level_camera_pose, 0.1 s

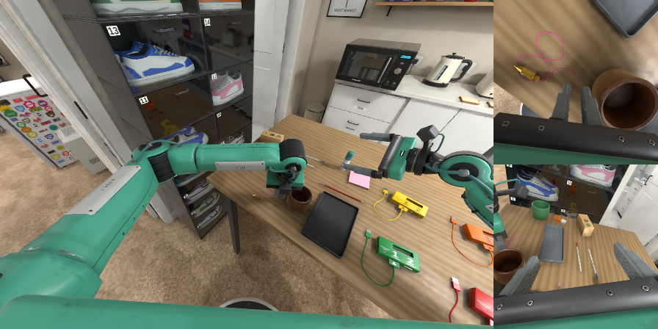R 340 333 401, -63 35 70, 55 -44 71, 110. L 119 499 359, 1 99 13, 99 1 -10, 16. Camera 1426, 0 70 72, 100 0 0
R585583350437535570555456571110 L530625340501599513599501490016

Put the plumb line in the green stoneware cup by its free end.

L530629340500600505599500490016
